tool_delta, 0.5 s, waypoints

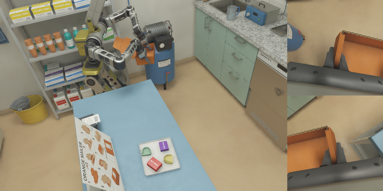R -77 1082 1650, 47 88 -3, -7 0 -100, 9. L -63 1081 1870, 47 88 -3, -7 0 -100, 9. Base. Camera 1165, -8 66 75, 99 11 0

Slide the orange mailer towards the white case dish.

R500500501500500500498 L501500501500500500497 B573504571
